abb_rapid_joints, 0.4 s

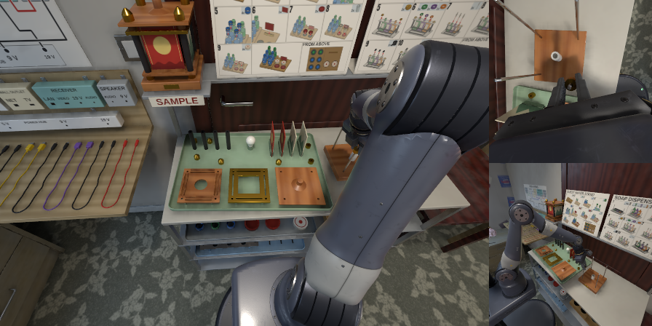R joints 26 29 90 -20 46 54, 477 -264 161, 14 -34 -93, -92 -38 0, 21. Torso joints 493. Base. Camera 16 148 692, 62 -3 -78, -6 -100 0
MoveAbsJ [25.9,29.2,90.4,-20.4,45.7,54.2], vmax, fine, tool0;
g_MoveTo 21.2;
Set_torso [492.9];
Set_base [0.0,0.0,0.0];

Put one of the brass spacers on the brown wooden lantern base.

MoveAbsJ [20.8,30.6,101.2,-53.9,32.7,89.6], vmax, fine, tool0;
g_MoveTo 18.6;
